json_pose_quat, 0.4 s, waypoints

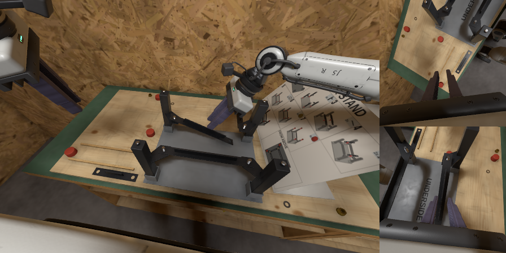R 505 -14 130, -2 45 -89, 100 5 0, 28. L 367 338 285, 23 7 -97, -79 -57 -23, 22. Base. Head 9 49. Camera 147 12 506, 65 10 -75, 15 -99 0
{"right": {"position": [0.505, -0.014, 0.130], "rotation": [0.168, -0.671, -0.703, -0.163], "gripper": 0.028}, "left": {"position": [0.367, 0.338, 0.285], "rotation": [0.083, -0.881, 0.458, -0.086], "gripper": 0.022}, "base": [0.000, 0.000, 0.000], "head": [0.155, 0.853]}

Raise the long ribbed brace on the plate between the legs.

{"right": {"position": [0.502, 0.004, 0.096], "rotation": [0.165, -0.669, -0.707, -0.159]}}
